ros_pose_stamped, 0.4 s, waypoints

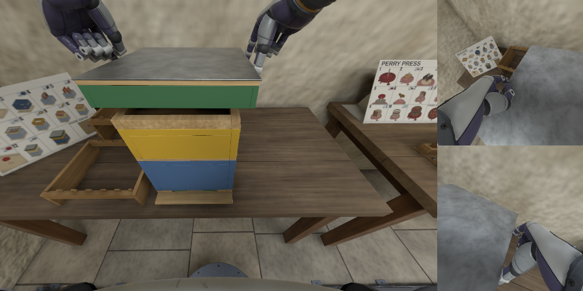R 499 -74 407, 10 29 -95, 99 -2 10, 68, tips 15 -13 123, 16 97 126, 6 43 74, -10 40 66, -22 39 60. L 452 189 420, 7 -27 -96, -58 -79 18, 0, tips 33 -78 94, 28 -110 121, 5 -40 64, -10 -37 59, -22 -38 54. Base. Head 0 46. Camera 132 -1 522, 70 0 -72, 0 -100 0
right_pose: {position: {x: 0.4987, y: -0.0736, z: 0.4075}, orientation: {x: -0.698, y: -0.698, z: -0.143, w: 0.068}}
right_gripper: {position: 0.0676}
right_thumb: {thumb_x: 0.0147, thumb_y: -0.0125, thumb_z: 0.1229}
right_index: {index_x: 0.0155, index_y: 0.0966, index_z: 0.1257}
right_middle: {middle_x: 0.0065, middle_y: 0.0435, middle_z: 0.0742}
right_ring: {ring_x: -0.0102, ring_y: 0.0401, ring_z: 0.0657}
right_little: {little_x: -0.0217, little_y: 0.0387, little_z: 0.0598}
left_pose: {position: {x: 0.4524, y: 0.1894, z: 0.4198}, orientation: {x: 0.943, y: -0.299, z: 0.077, w: 0.120}}
left_gripper: {position: 0.0000}
left_thumb: {thumb_x: 0.0330, thumb_y: -0.0783, thumb_z: 0.0943}
left_index: {index_x: 0.0285, index_y: -0.1099, index_z: 0.1213}
left_middle: {middle_x: 0.0052, middle_y: -0.0401, middle_z: 0.0640}
left_ring: {ring_x: -0.0101, ring_y: -0.0371, ring_z: 0.0591}
left_little: {little_x: -0.0221, little_y: -0.0376, little_z: 0.0544}
base: {forward: 0.0000, left: 0.0000, turn_left: 0.000}
head: {pan: 0.001, tilt: 0.801}

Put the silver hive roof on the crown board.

right_pose: {position: {x: 0.4960, y: -0.0635, z: 0.4115}, orientation: {x: -0.698, y: -0.696, z: -0.150, w: 0.068}}
right_gripper: {position: 0.0496}
right_thumb: {thumb_x: 0.0379, thumb_y: -0.0003, thumb_z: 0.1246}
right_index: {index_x: 0.0214, index_y: 0.0908, index_z: 0.1272}
right_ring: {ring_x: -0.0102, ring_y: 0.0402, ring_z: 0.0658}
right_little: {little_x: -0.0214, little_y: 0.0387, little_z: 0.0598}
left_pose: {position: {x: 0.4498, y: 0.1810, z: 0.4214}, orientation: {x: 0.934, y: -0.324, z: 0.079, w: 0.124}}
left_thumb: {thumb_x: 0.0326, thumb_y: -0.0785, thumb_z: 0.0947}
left_index: {index_x: 0.0333, index_y: -0.0789, index_z: 0.1263}
left_middle: {middle_x: 0.0051, middle_y: -0.0395, middle_z: 0.0648}
left_ring: {ring_x: -0.0102, ring_y: -0.0373, ring_z: 0.0589}
left_little: {little_x: -0.0219, little_y: -0.0375, little_z: 0.0543}
base: {forward: 0.0000, left: 0.0003, turn_left: 0.000}
